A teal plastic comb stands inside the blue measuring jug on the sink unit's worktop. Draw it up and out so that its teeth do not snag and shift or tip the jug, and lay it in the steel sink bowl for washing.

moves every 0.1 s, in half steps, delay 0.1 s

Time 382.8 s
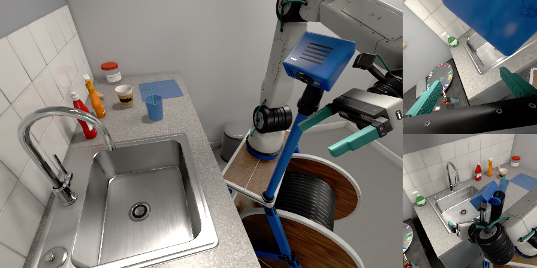C539 R561566329420557482500530595110

hold
R503494497
R506486489499502496496
R512472475495506490500
R519456460492510487491
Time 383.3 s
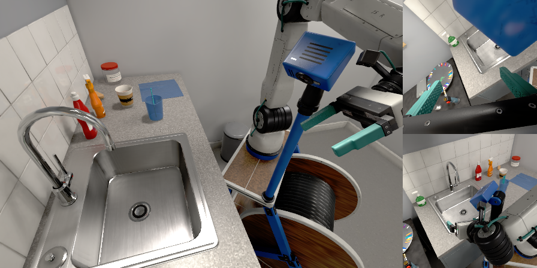C539 R561563328421559483502530595110

R523442449491512482500
R521430442491514476486
R505426445490516474500
R486430451488516471494
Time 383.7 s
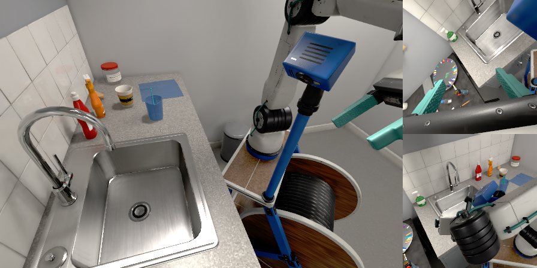C539 R566550316430570486517536592096

R464440468489516469500
R444450484490516472495
R427460506490514474500
R415472521490514474495
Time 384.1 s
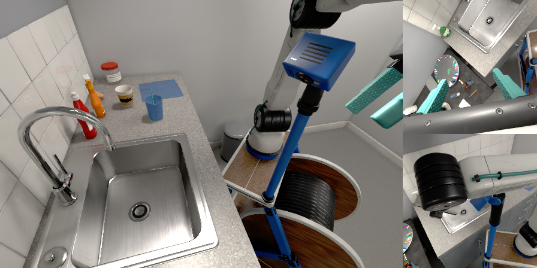C539 R556537310445583488536537586085

R412482539493514477500
R413494550495514482496
R416500559496514486500
R418506564497514491496
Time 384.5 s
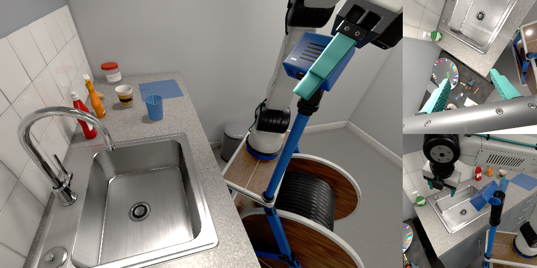C539 R537534320459590488551534579076

R424512568499512491500
R427514575501512492497
R429518576502512494500
R433522577501512496496
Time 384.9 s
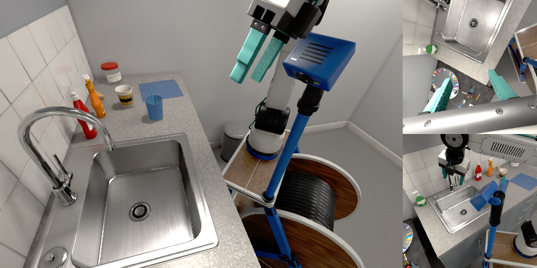C539 R520537335465593491561530573069

R436526580503514497500
R438528581503514497497
R438530581503512497500
R440532582505512497500
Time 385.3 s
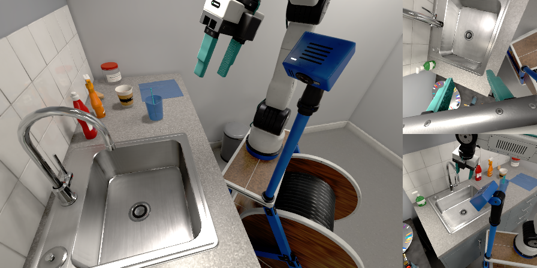C539 R506543353467594495569527567062

R442532582504512499500
R443534585504512499500
R445536585507512498500
R446536583507512498497
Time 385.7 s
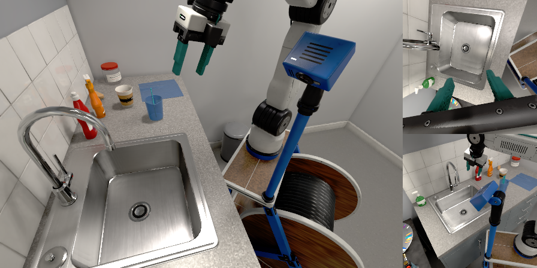C539 R493551372469595501575524561062

R448536584506514500500
R447536586508514501497
R449538587509512499500
R449538587507512498500
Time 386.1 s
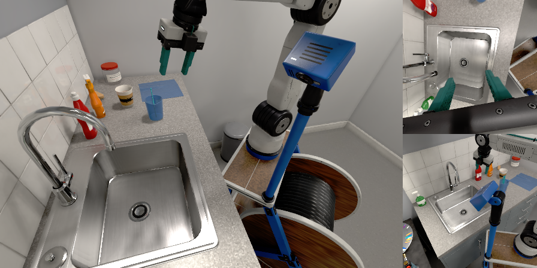C539 R481559391471595508581520555059

R451538587507512498500
R452538585509512499500
R451540587509512497500
R451540587508512496500
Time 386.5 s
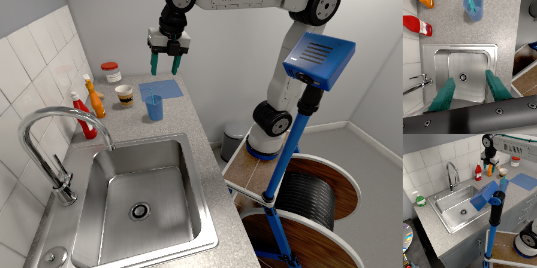C539 R470567410474595515586516548059

R451540587508512496500
R454538586509512497500
R454542586508512494500
R454544584508512494500
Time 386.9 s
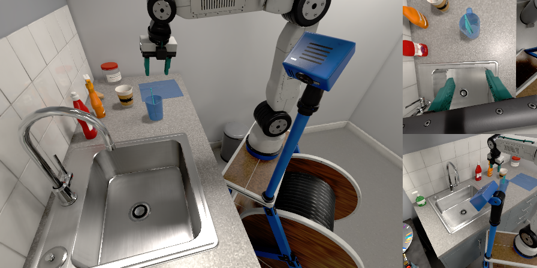C539 R460576430480595522591510540059

R454548584508512494500
R455550582506512496500
R458554579506510496500
R463558574506510496500
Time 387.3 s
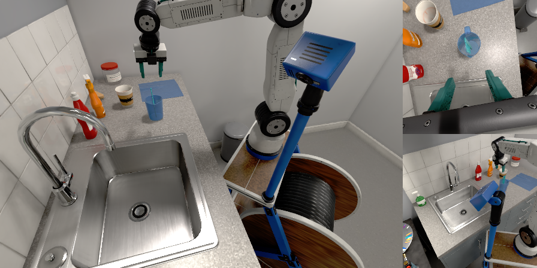C539 R450587449486595527595505532059

R468562565506508496500
R474562555503506497500
R483552539503504499500
R490534524
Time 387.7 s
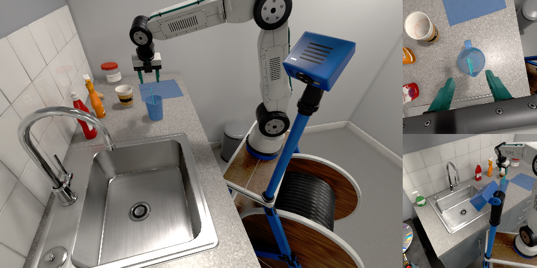C539 R444600462491595530596500527059

R496516511
R499506504
hold
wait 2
R500500500
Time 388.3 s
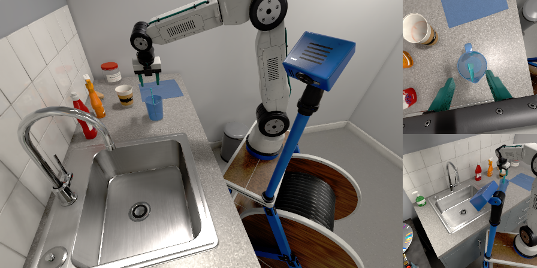C539 R443604465491595531596500526059

R499508504
R498518508501500498490
R497532516
R496544520500502500480
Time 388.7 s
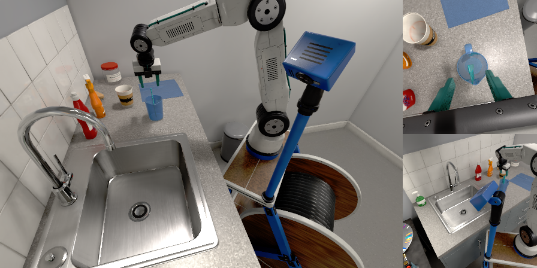C539 R443607466492595531596500526059

R496548520
R496544518500500500475
R498534514
R498524508
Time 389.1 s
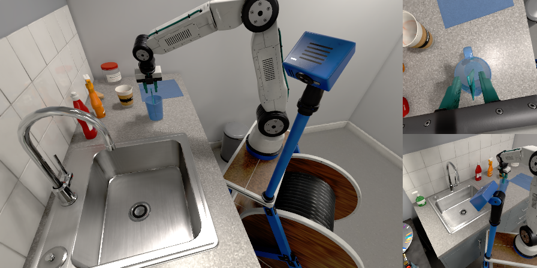C539 R442617470492595531597500526034

R499510502
R500502500
hold
R500500500500500500466
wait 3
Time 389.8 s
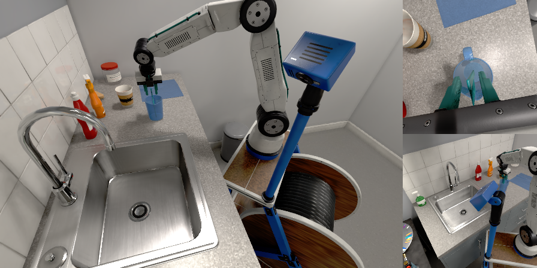C539 R442619471492595531597500526034

hold
hold
hold
hold
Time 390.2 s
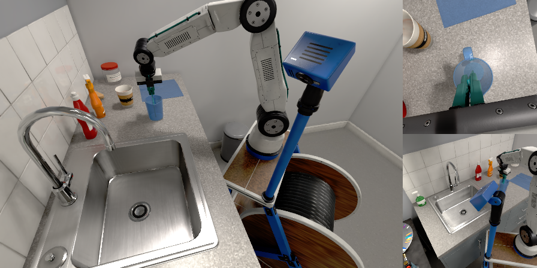C539 R442619471492595531597500526004

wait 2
R500490500
R500480500
R502462501
R502446501
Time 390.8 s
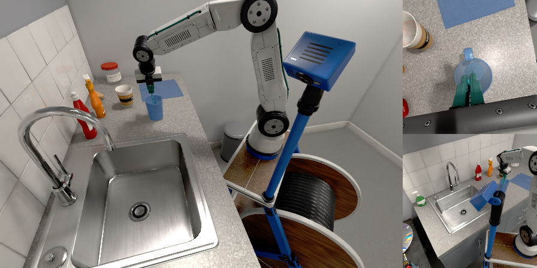C539 R442616471492595531597500526004

R500434500
R500428500
R500424500
R499426502
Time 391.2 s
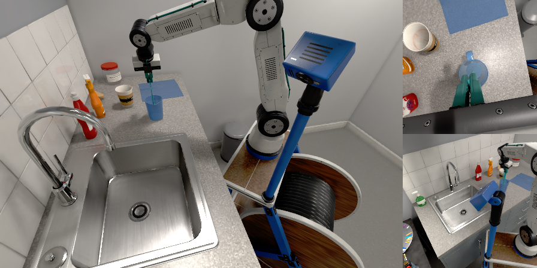C539 R442601471492595531597500526004

R499432502
R500440500
R500458500
R500474500
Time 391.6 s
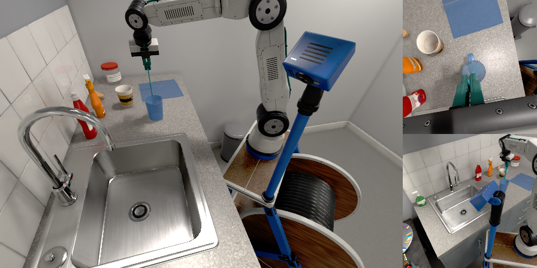C539 R442587471492595531597500526004

R500488500
hold
hold
R502502488499500504507
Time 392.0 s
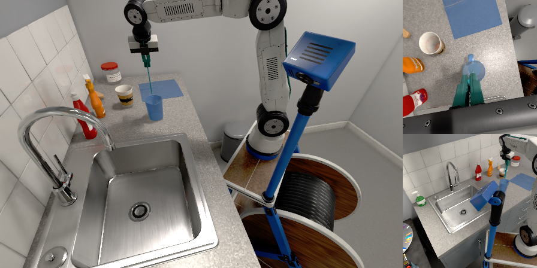C539 R442584471492595531597500526004

R503504472497498510500
R507508446495494515500
R509512421491492520500
R512514403484490524500
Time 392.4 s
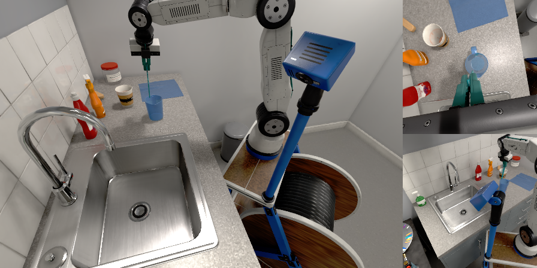C539 R443586462483594528596509528004

R516516392476490522500
R517520388473490519500
R518526386470488514500
R519530388468490509500
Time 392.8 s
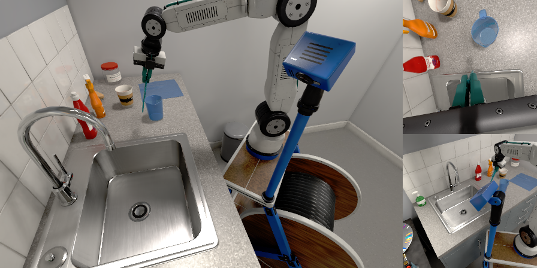C539 R446590438467594511590529532004

R520534391468490502500
R522540394470490497500
R522546394471490493500
R522552398472490489500
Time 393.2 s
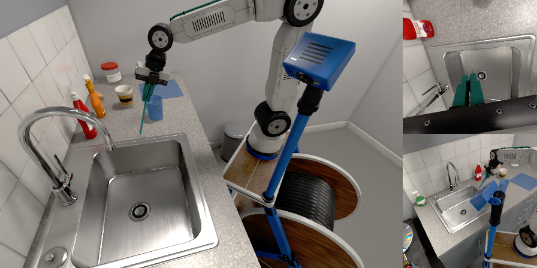C539 R450598414466593487588536531004

R521556402475490486500
R522558404478490483500
R522562406483492482500
R521568410485492481500
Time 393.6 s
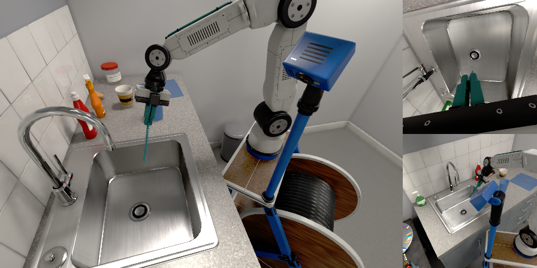C539 R456613390479593468590531531004

R519574416487492481500
R516580425491494482500
R514584431494494486500
R511592439495494488500
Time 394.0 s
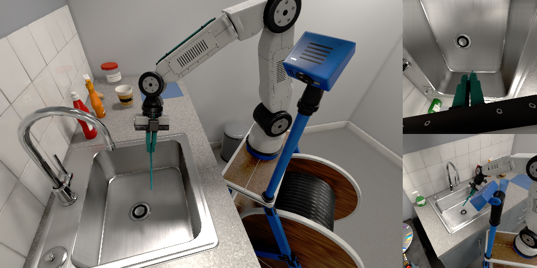C539 R459628375492592462592522534004

R507596446497496489500
R504600455499498491500
R501600463
R498600472
